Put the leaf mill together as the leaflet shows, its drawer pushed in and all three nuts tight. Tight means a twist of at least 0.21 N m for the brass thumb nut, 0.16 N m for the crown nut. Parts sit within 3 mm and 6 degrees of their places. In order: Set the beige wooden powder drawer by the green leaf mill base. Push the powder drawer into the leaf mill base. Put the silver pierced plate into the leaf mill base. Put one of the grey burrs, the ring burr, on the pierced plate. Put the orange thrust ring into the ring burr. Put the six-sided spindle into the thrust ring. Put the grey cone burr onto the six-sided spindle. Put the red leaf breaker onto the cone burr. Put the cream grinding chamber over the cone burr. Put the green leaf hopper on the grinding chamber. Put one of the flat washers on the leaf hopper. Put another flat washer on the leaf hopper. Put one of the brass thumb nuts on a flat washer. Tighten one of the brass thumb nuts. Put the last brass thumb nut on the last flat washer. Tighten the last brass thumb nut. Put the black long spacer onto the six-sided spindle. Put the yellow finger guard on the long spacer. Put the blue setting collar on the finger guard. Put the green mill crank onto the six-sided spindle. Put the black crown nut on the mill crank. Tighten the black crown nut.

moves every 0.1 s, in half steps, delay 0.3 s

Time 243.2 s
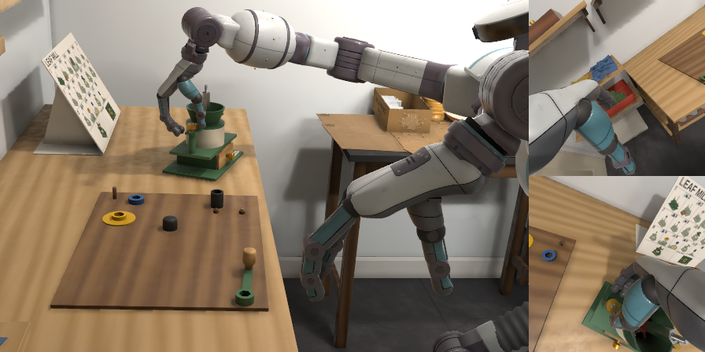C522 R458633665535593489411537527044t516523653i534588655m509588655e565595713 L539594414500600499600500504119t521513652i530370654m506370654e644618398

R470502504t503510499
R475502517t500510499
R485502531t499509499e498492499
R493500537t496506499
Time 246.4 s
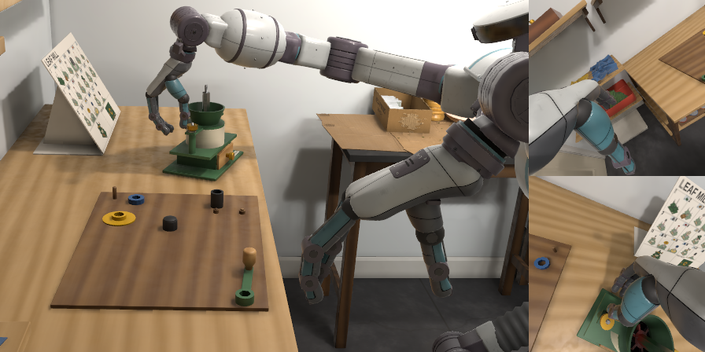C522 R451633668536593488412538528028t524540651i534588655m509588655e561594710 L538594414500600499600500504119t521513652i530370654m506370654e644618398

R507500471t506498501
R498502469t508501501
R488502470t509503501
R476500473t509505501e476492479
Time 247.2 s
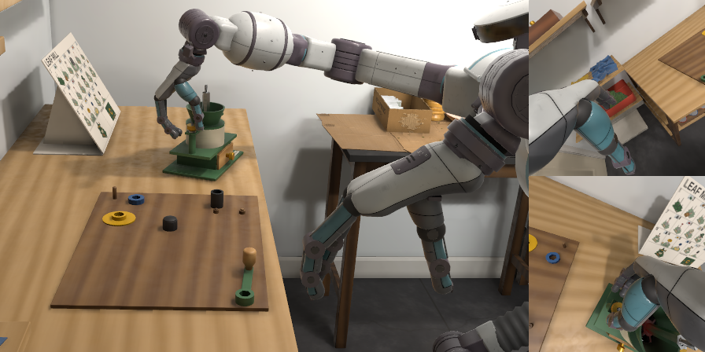C522 R456633662536593489411537526046t522522654i534588655m509588655e562595711 L539594414500600499600500504119t521513652i530370654m506370654e644618398

R473500538t496498500
R490500548
R513500548
R534502535
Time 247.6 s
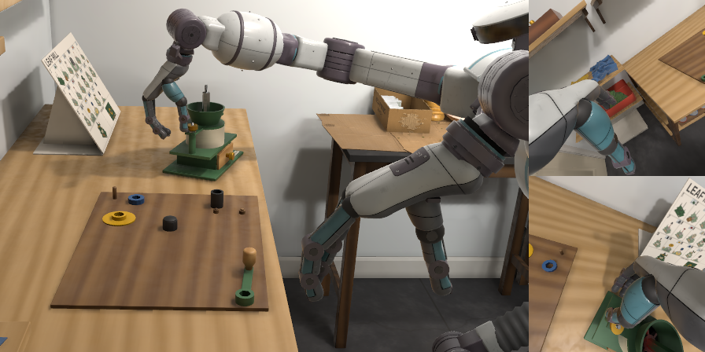C522 R449633663536593488411538527037t525531653i534588655m509588655e557595706 L539594414500600499600500504119t521513652i530370654m506370654e644618398

R548500510e538496536
R546500488
R533498475
R518500466
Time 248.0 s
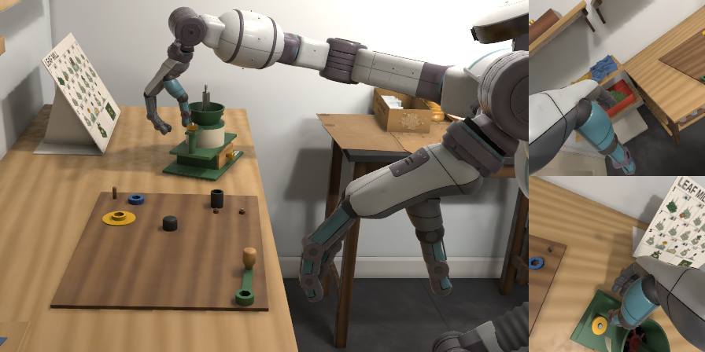C522 R450634672536593488411537527040t522528653i534588655m509588655e561595709 L538594414500600499600500504119t521513652i530370654m506370654e644618398

R507500465t502499500
R497500464t505499500
R485498467t506502500
R476498471t507504500
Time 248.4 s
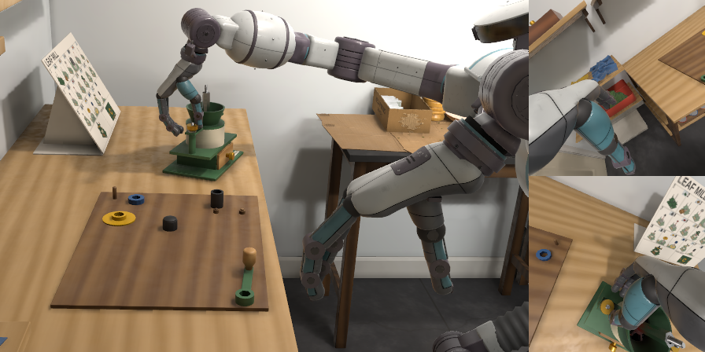C522 R457634668535593489411537527040t518528653i534588655m509588655e565595714 L539594414500600499600500504119t521513652i530370654m506370654e644618398

R468498479t506507500
R464500495t503508500
R461500508t500507499
R465500524
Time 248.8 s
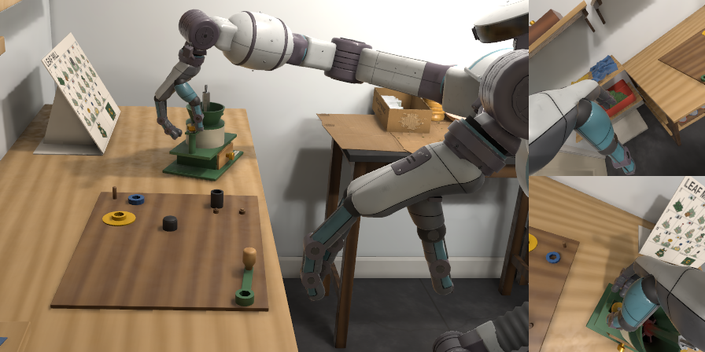C522 R456634662536593489411537526046t522522654i534588655m509588655e562595711 L539594414500600499600500504119t521513652i530370654m506370654e644618398

R472498536t498502499
R489500546t497498500e508494506
R513500548t497497501e527494524
R534500537
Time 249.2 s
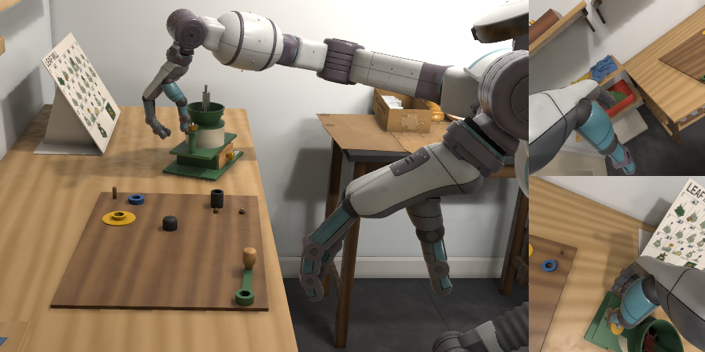C522 R449634663536593488411538527037t525531653i534588655m509588655e557595706 L539594414500600499600500504119t521513652i530370654m506370654e644618398

R549500512t499498500
R546500488
R532500473
R518500466
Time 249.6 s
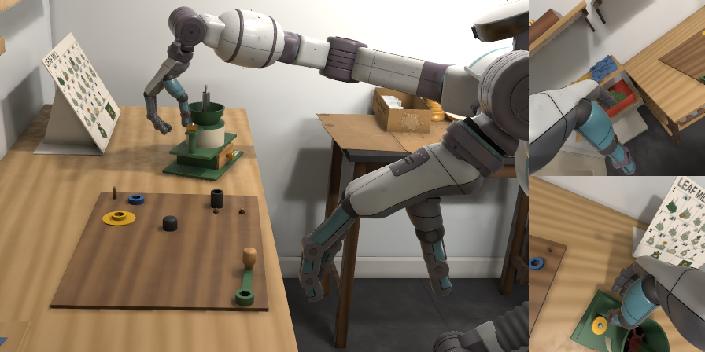C522 R450634671536593489411537527039t522528654i534588655m509588655e561594709 L539594414500600499600500504119t521513652i530370654m506370654e644618398

R507502465
R497500464t505500501
R485500467t506502501
R476500471t508504500
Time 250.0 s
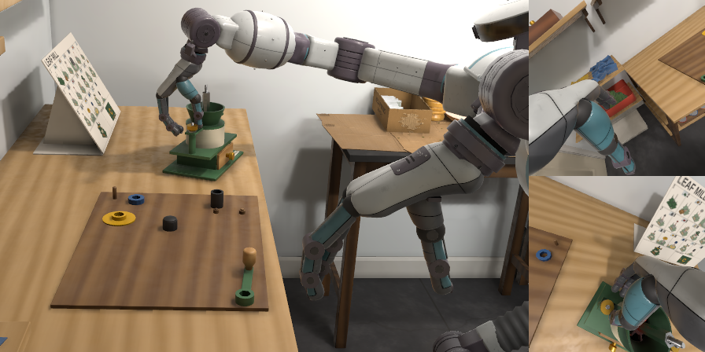C522 R457633668535593489411537527040t517528653i534588655m509588655e565595713 L539594414500600499600500504119t521513652i530370654m506370654e644618398

R468502479t507508500
R463502493t505510499e473490476
R463500508t501508499
R467498525t498502499
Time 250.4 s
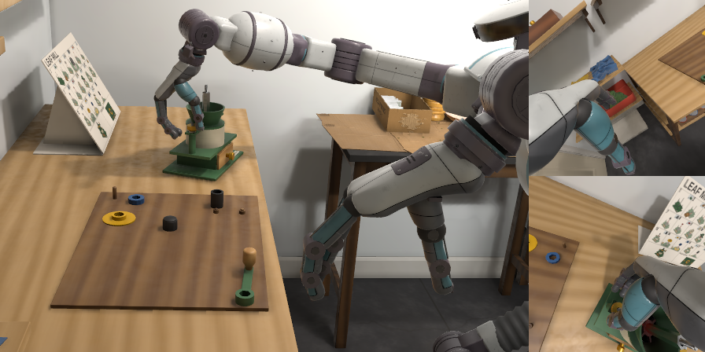C522 R456633662535593489411537526047t521521654i534588655m509588655e562596711 L539594414500600499600500504119t521513652i530370654m506370654e644618398

R473498538t496498500
R489502546
R513502548
R534500535
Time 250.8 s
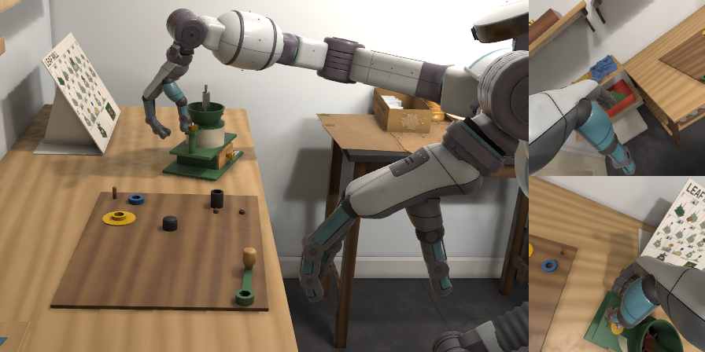C522 R449633663536593488411538527037t525531653i534588655m509588655e557594706 L539594414500600499600500504119t521513652i530370654m506370654e644618398

R549498512
R546498488
R533500475
R522502465t500499500e505494505
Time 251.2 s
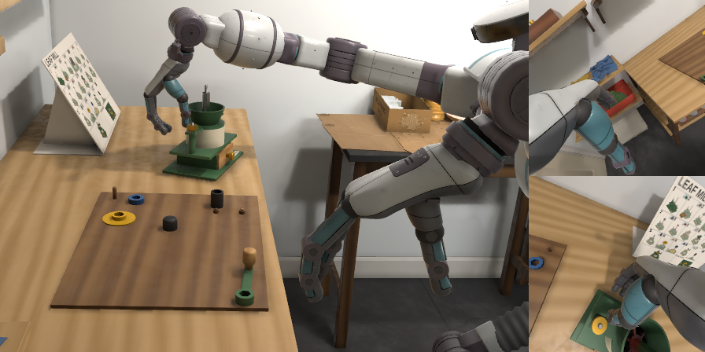C522 R450634672536593489411538527039t522528653i534588655m509588655e561595709 L538594414500600499600500504119t521513652i530370654m506370654e644618398

R520502460t502499500
R518500464t504500500
Rt504501500
R501500496t501501500
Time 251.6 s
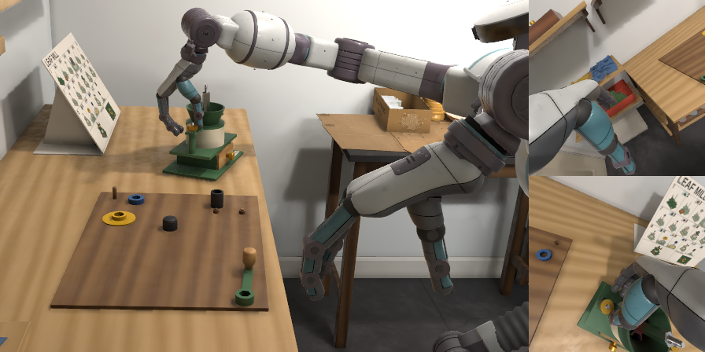C522 R458634668535593489411537527040t518527653i534588655m509588655e565595714 L539594414500600499600500504119t521513652i530370654m506370654e644618398

hold
hold
R483498492
R467498484
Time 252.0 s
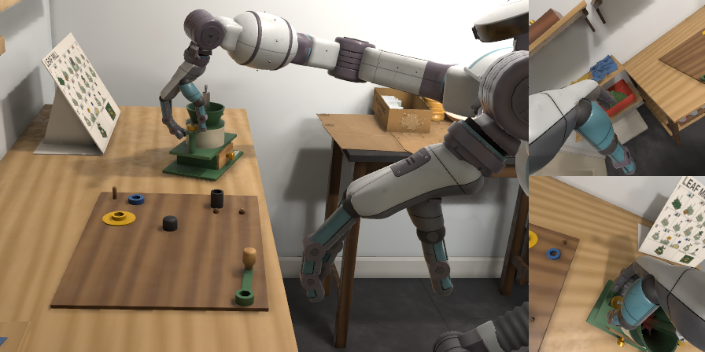C522 R460634663535593489411537527040t522527653i534588655m509588655e566595714 L539594414500600499600500504119t521513652i530370654m506370654e644618398

R461500483
R463502491
R464500503t499505499
R463500516t498506499
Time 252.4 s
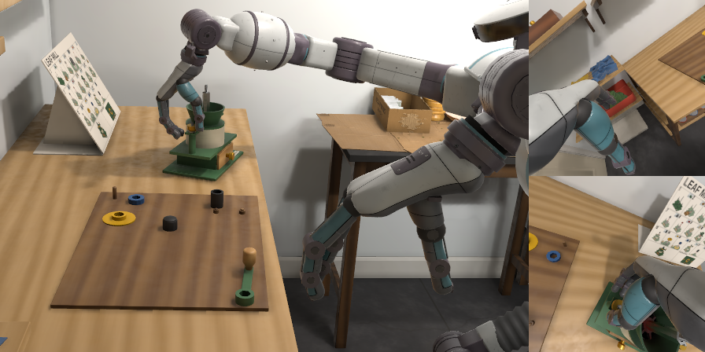C522 R457633662536593488411538527043t521524654i534588655m509588655e563595711 L539594414500600499600500504119t521513652i530370654m506370654e644618398

R469500533
R479500545t497503500
R501500551t497501500e514494515
R524500545t499499500
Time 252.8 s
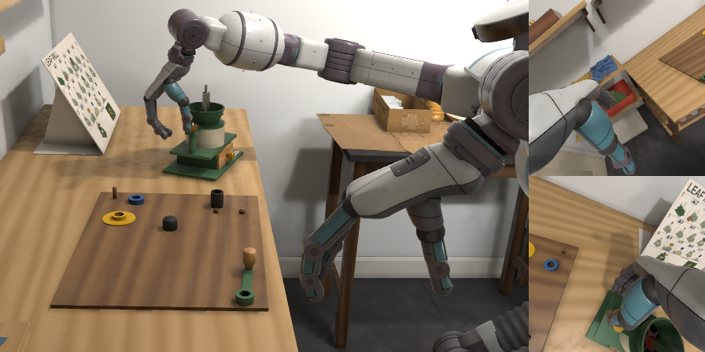C522 R450633662536593488411538527040t524527653i534588655m509588655e558595706 L539594414500600499600500504119t521513652i530370654m506370654e644618398

R543500524t500498500
R549500498
R540500479
R528500472
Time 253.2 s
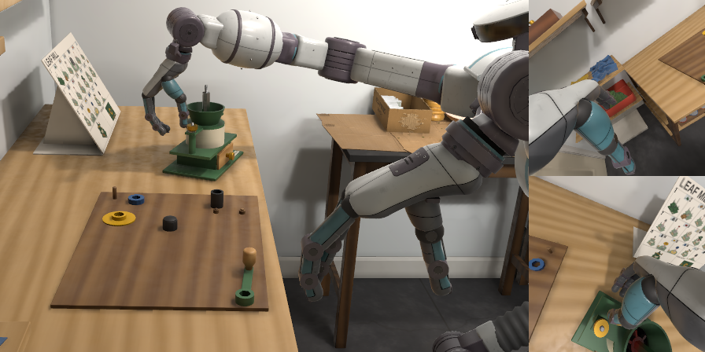C522 R449634671536593489411538527038t521530653i534588655m509588655e560594709 L538594414500600499600500504119t521513652i530370654m506370654e644618398

R521502463t502499500
R519502460
R513500472t505500501
hold
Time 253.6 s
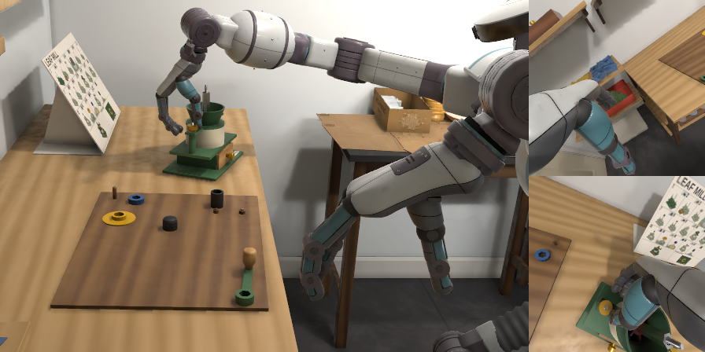C522 R457633669535593489411537527040t518528653i534588655m509588655e565595714 L539594414500600499600500504119t521513652i530370654m506370654e644618398

R500500500t500501500
hold
hold
R503496497500472515500t499504500i500496500m500496500e526500520
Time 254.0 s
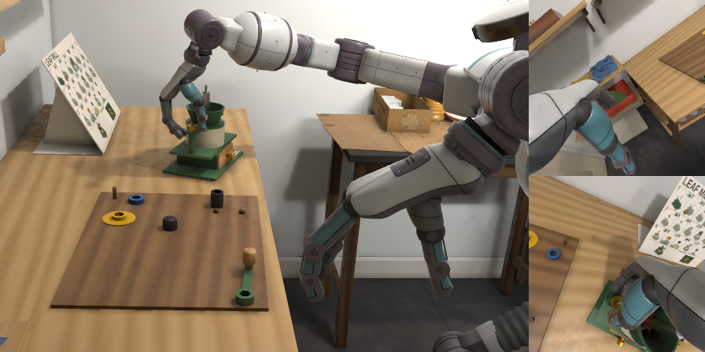C522 R460634663535593489411537527041t522527654i534588655m509588655e566596714 L539594414500600499600500504119t521513652i530370654m506370654e644618398

R507490496497442530500t500506499i499496499m500497499
R514488498497428536500t500501500i500498500m500499500
R515488500495426536500t500502500i500498500m500499500
R513492501493426537500t500508498i500495499m500496499e563512542
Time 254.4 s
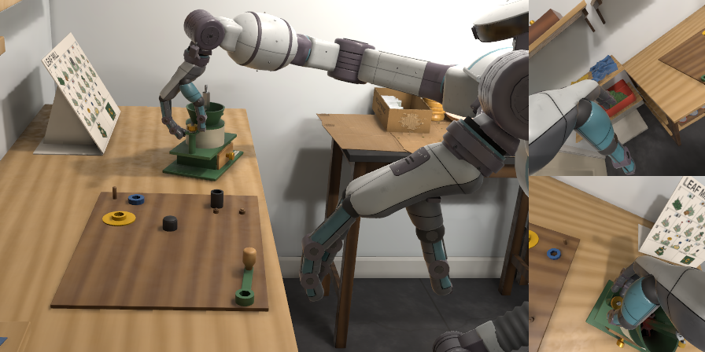C522 R460634663533594491409535521038t522529653i534587655m509588654e567596715 L538594414500600499600500504119t521513652i530370654m506370654e644618398

R509492502493430537500t501516496i499491498m499492498e561510538
R507494502496456524500t502524493i498488497m499488496
R502494501497482511500t502525492i498488497m499488496
Rt502524492i498486496m500489496
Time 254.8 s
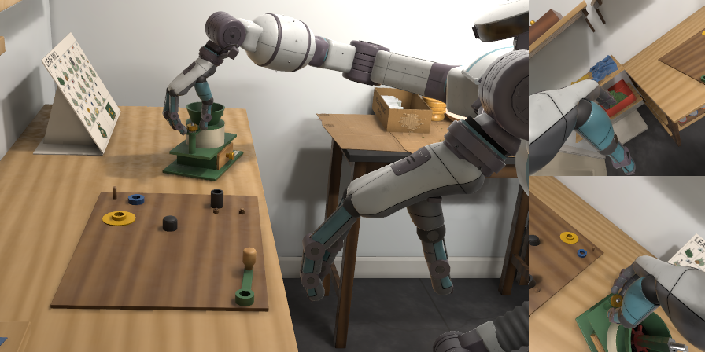C522 R461631663511599501405511471030t522533653i534583654m509584654e579598723 L539594414500600499600500504119t521513652i530370654m506370654e644618398

R498496499498504501500m500489496
R498498501500526500500t501525491i499486496
R500498500500550500500t501526491
R500498500500564500500i498487496
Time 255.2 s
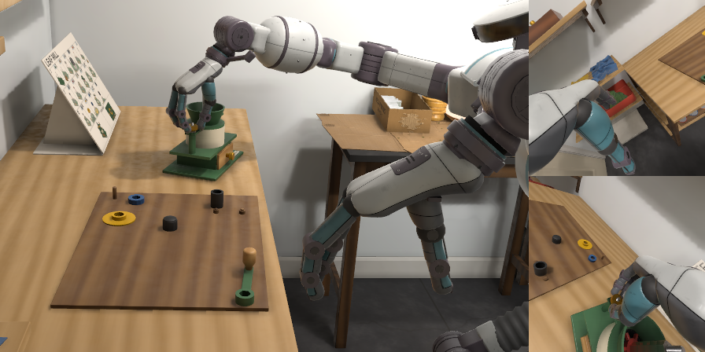C522 R462631663500600500412500453018t523540652i533579654m508578653e584599726 L539594414500600499600500504119t521513652i530370654m506370654e644618398

R500498500500564500500
R498498501502554499500
R498498501502542499500
R498498501502534499500t506522492i498489497m500491497e483492490
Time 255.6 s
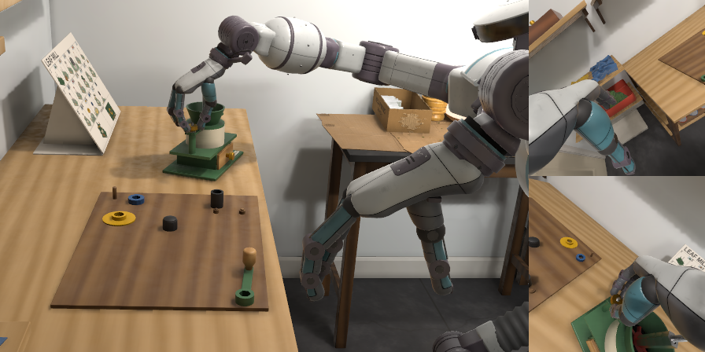C522 R462631663500600499402500480016t520541652i534577654m509578653e585599727 L539594414500600499600500504119t521513652i530370654m506370654e644618398

R498498501502532499500t507525491i498488496m499489496
R498498501502532499500
R500498500500532500500i497488496
R500498500500532500500m500490496
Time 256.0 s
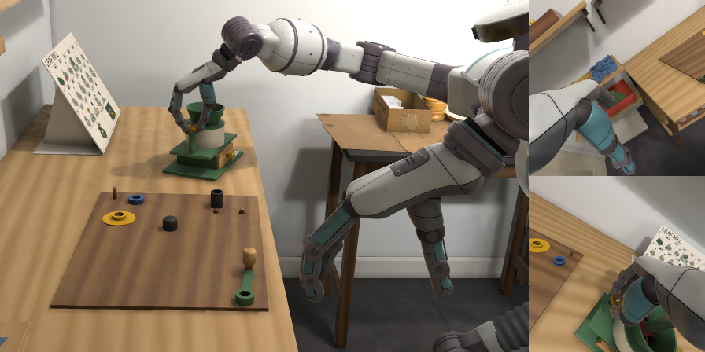C522 R462631663500600499401500512016t519541652i534577654m509578653e582599725 L539594414500600499600500504119t521513652i530370654m506370654e644618398

R500498500502532499500
R500498500502532499500
R500498500502532499500e475492484
R500498500502532499500t506523492i498489496m500491497
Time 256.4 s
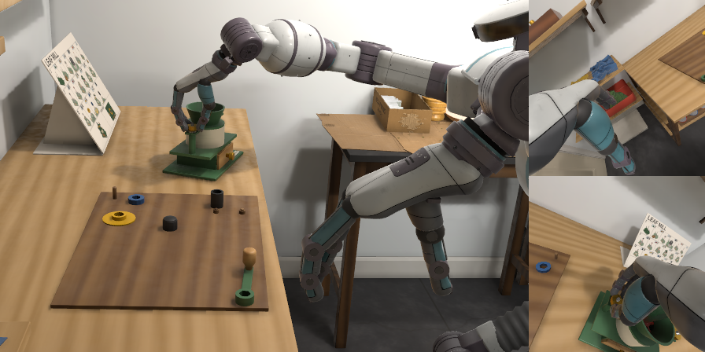C522 R462631663500600499406500533016t520541652i534577654m508577653e579598723 L539594414500600499600500504119t521513652i530370654m506370654e644618398

R500498500502532499500t506520493i498490496m500493497
R500498500502532499500t506521493m500492497
R500498500502530499500t507524491i497488496m499490496
R501498502502520499500t506526491i497487496
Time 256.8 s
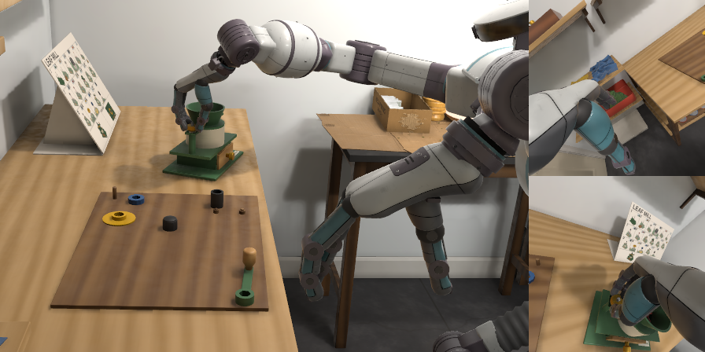C522 R462631663500600499417500556016t521540652i534577654m509578653e573598719 L539594414500600499600500504119t521513652i530370654m506370654e644618398

hold
hold
hold
hold
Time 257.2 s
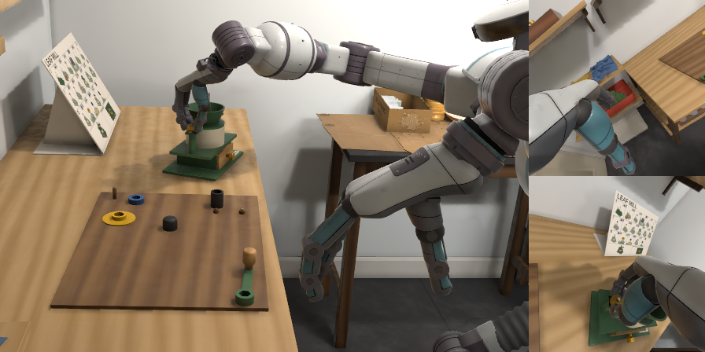C522 R462631663500600500427500568016t521541652i534577654m508578653e570598717 L538594414500600499600500504119t521513652i530370654m506370654e644618398

Rt503513496i499493498m500495498
Rt500501500i500500501m500499500
Rt500499500i500501500m500501500
R501500502
Rt500500499i500501499m500501499
Rm500502500
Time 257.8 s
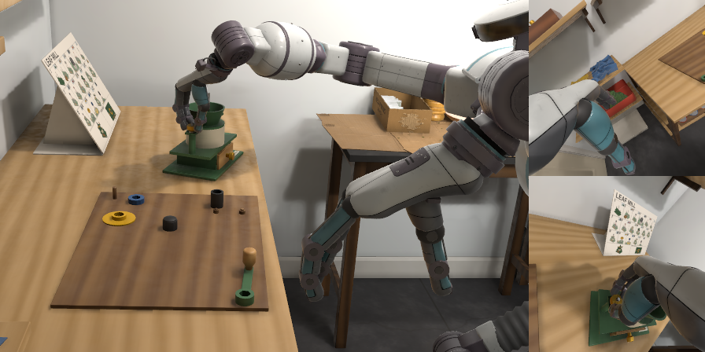C522 R462631663500600500428500569019t522539653i534579655m508578654e570598717 L539594414500600499600500504119t521513652i530370654m506370654e644618398

Rt500497500i500504500m500504501
Rt500497500i499504500m500503501
Rt500497500m500501500
Rt500497500i500501500m500501500
Rm501502500
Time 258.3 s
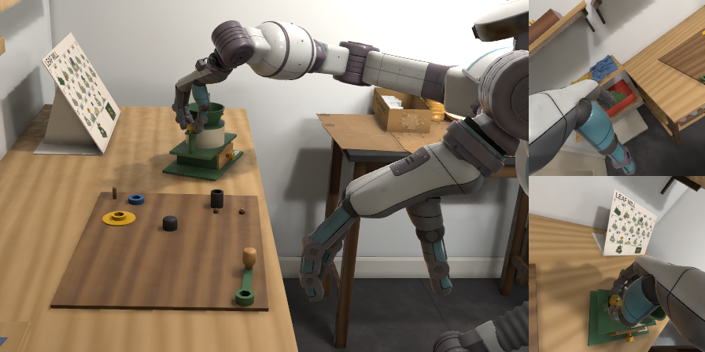C522 R462631663500600500428500569026t522536652i534583654m508582654e570598717 L539594414500600499600500504119t521513652i530370654m506370654e644618398

Rt499497501
Rm501502501
hold
Ri500501500
R500500500498496501500
R500500500498472501500
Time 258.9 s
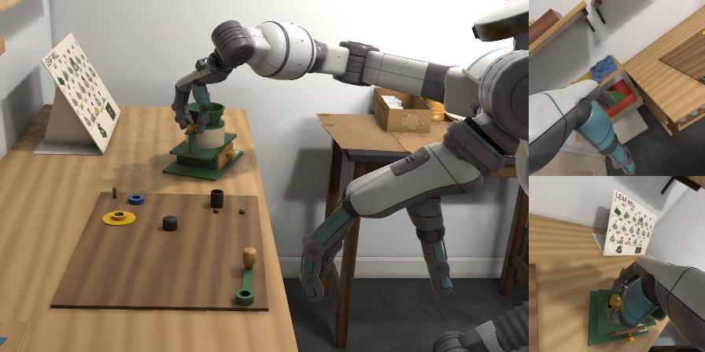C522 R462631663500600500428500569032t521531653i534584654m509584654e570598717 L539594414500600499600500504119t521513652i530370654m506370654e644618398

R500500500500448500500e541496531
R501500502500432500500
R501500502498428501500
R499500502496426501500
R499500502496428501500
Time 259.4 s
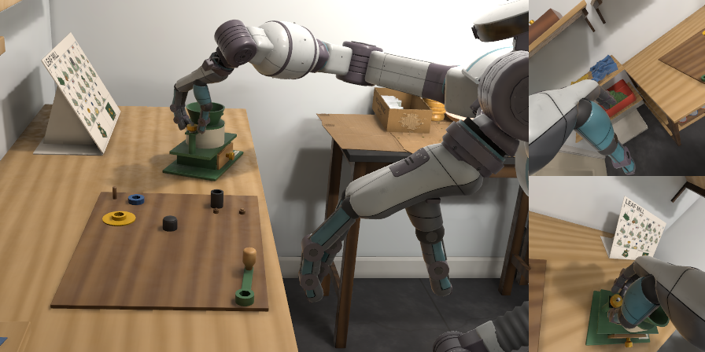C522 R462631663500600500417500555033t521531653i534585654m509585655e573598720 L538594414500600499600500504119t521513652i530370654m506370654e644618398

R499500502496428501500e532496519
R499500502497428503500
R498498501497428503500
R498502501498432501500t500502500m500498500
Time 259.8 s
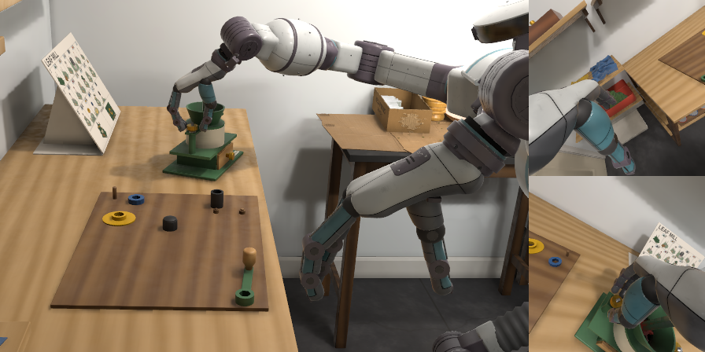C522 R462631663500600500400500508033t521531653i534585654m509585655e582599725 L539594414500600499600500504119t521513652i530370654m506370654e644618398

R498500501498454501500t500505500i500496500m500495500
Rm500495500
Rt500504500m500495500
Rt500499500i500496500m500495500
